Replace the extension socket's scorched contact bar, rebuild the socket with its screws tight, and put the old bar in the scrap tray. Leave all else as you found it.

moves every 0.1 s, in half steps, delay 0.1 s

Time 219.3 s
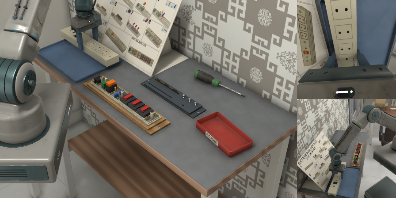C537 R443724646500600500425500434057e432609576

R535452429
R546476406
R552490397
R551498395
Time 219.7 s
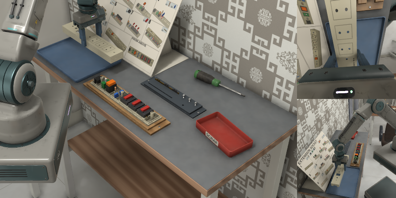C537 R449716633500600500425500434057e435599567

R551500395
R551500395
R551500395
R551500395
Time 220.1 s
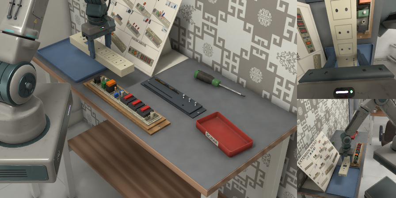C537 R459716611500600500425500434057e439591555

R552500397
R552500397e528478443
R552500397
R551502395
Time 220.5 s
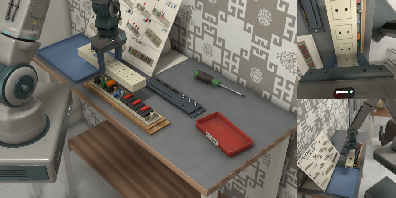C537 R469716589500600500425500434057e444585543

R550508398
R541520417
R528534446
R513536474
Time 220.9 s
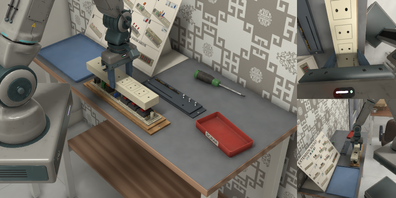C537 R479718568500600500425500434057e450583533

R504526492
R499512498
hold
R500500500
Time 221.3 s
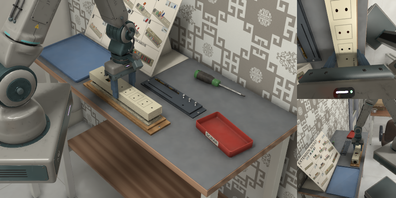C537 R480724565500600500425500434057e454586535

hold
hold
R500502500
R501506502
R501508502
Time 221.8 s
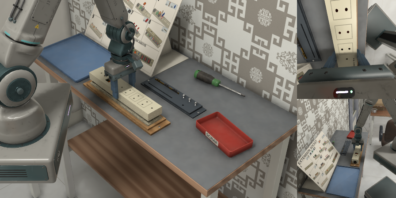C537 R480724565500600500425500434057e454586536

R500506500
R500504500
hold
R502500499
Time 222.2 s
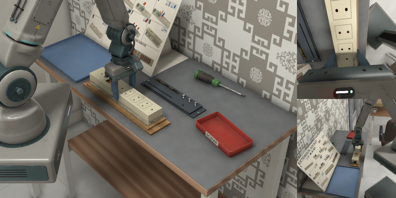C537 R480725565499600501425500434057e455587536

hold
hold
R500498500
R500494500
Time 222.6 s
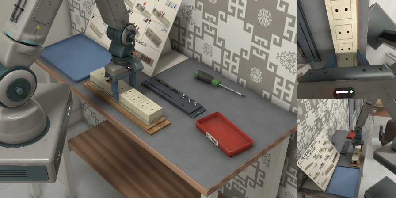C537 R480725565499600500425500434057e455587536

R499494498499500498500
R499498498499500498500
R499504498
R500506500
